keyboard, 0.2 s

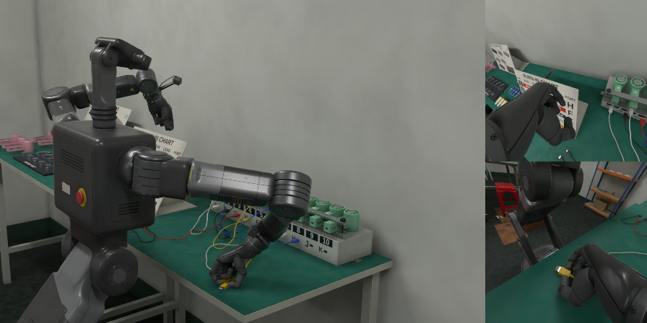R -39 780 1617, -16 91 -37, -92 0 39, 4, tips 18 33 106, 18 60 107, 7 43 66, -10 40 58, -21 40 53. L -254 454 2231, 27 96 -11, -5 -10 -99, 13, tips 17 -27 107, 17 -67 108, 7 -43 74, -10 -40 66, -22 -40 59. Base. Camera 776, 0 25 97, 100 -1 0

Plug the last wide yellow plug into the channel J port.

R> d1 r4 x4 middle 0 0 -1 little 0 0 -1
